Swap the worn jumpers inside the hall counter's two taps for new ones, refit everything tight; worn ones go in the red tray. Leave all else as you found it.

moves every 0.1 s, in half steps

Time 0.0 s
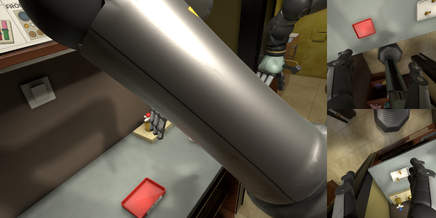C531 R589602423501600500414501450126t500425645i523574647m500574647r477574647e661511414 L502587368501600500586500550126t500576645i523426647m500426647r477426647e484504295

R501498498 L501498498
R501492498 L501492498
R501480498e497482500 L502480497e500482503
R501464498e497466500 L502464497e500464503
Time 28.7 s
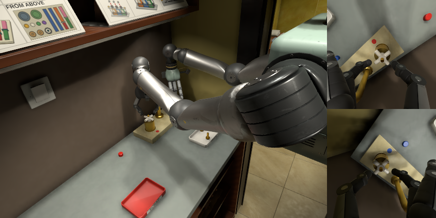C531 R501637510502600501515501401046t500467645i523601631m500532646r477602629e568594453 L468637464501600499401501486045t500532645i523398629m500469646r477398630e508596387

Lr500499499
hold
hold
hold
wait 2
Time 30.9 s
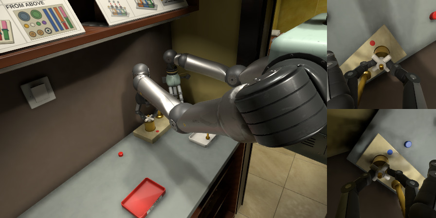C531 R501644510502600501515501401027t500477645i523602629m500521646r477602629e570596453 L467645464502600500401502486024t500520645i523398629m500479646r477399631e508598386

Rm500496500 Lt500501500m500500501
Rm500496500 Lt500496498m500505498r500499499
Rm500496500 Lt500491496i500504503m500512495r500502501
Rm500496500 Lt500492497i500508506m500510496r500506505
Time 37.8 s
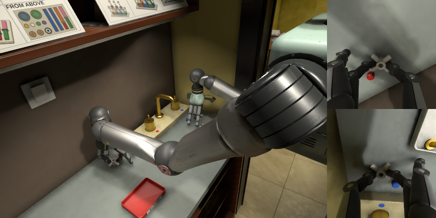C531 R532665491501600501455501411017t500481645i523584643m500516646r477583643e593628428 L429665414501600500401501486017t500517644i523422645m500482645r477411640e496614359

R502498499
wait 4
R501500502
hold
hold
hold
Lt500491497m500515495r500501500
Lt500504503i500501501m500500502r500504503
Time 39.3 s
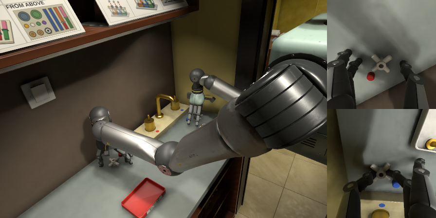C531 R532665491501600501455501411017t500481645i523584643m500516646r477583643e593628429 L429666413501600499401501486104t500561650i523425646m500439650r477424646e496614359

Lt500521494m500481495
hold
Lt500509497r500501500
Rt500510497m500484495 Lt500504498
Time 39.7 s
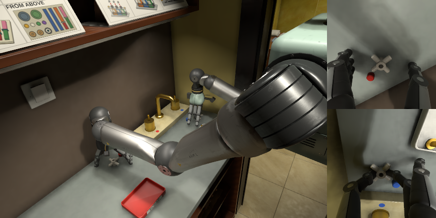C531 R531665491501600501455501411017t500481645i523584643m500516646r477583643e593628429 L429666413501600499401501486126t500576645i523426646m500426646r477426646e496614359

Rt500497503i500505497m500501502r500505497 Lt500501499
Rt500469507i500500499m500520506r500500499
Rt500455504i500495502m500551502r500495502
Rt500452498i500490504r500490504
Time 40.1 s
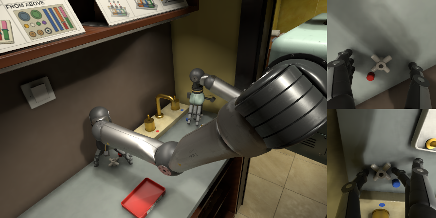C531 R531665491501600501455502411056t500459651i523581645m500532652r477581645e593628429 L429666413501600499401501486126t500576645i523426646m500426646r477426646e496614359

Rt500465494i500493502m500539496r500494502
Ri500495501m500520495r500495501
Rt500490496i500497500r500502498
Ri500505496r500505496
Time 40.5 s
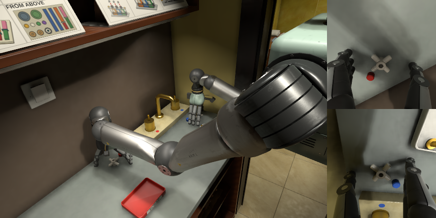C531 R531665491501600501455501411126t500426646i523566652m500573647r477568651e593628428 L429666413501600499401501486126t500576644i523426646m500426646r477426646e496614359

R502488499t500501498i500504495m500498499r500503495 L503490498t500495500i500504500m500504500r500504500
R502470499t500506499i500499495m500494499r500497496 L503478498t500492500i500507500m500508500r500508500
R491456502501508502500t500509499i500495497m500491499r500494497 L511464511500502500500t500490500i500510500m500510500r500510500
R475450507504518505500t500510500i500492499m500490500r500492499 L526454531502508499500t500489500i500510500m500510500r500510500
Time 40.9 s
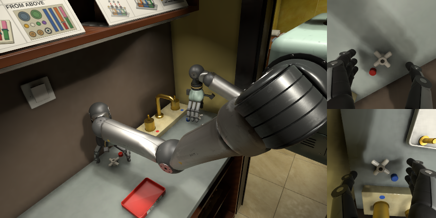C531 R530658491500600502451502413115t500433645i523565647m500565647r477565647e591627429 L430660415501600500401501487113t500567645i523435647m500436647r477436647e497614361

R458448514503530508500t500510500i500491500m500490500r500491500 L543450550502512499500t500491500i500510500m500510500r500510500
R449446519502540509500t500508500i500490500m500490500r500490500 L557446567502514499500t500493500i500510500m500511500r500510500
R443444521500550507500t500507500i500489500m500489500r500489500 L566444580504518499500t500494500i500511500m500511500r500511500
R441446522499558506500t500506500i500489500m500489500r500488500 L571448586504520499500t500494500i500511500m500511500r500511500
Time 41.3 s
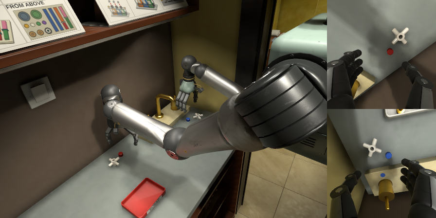C531 R518647496496600504425499434092t500442645i523552647m500552647r477552647e584621435 L443649431502600502400502499092t500558645i523448647m500449647r477448647e503611371

R441454528498564504500t500507500i500490500m500490500r500490500 L577452590502520499500t500493500i500510500m500505500r500505500
R444464533496568501500t500507500i500496500m500495500r500495500 L579456593499518498500t500492500i500505500m500505500r500505500
R451480538496568498500t500508499i500496500m500497500r500497500 L575468591499514498500t500491500i500503500m500504500r500504500
R458494540498566497500t500501500i500499500m500499500r500499500 L571482589500510500500t500501500m500501500r500501500
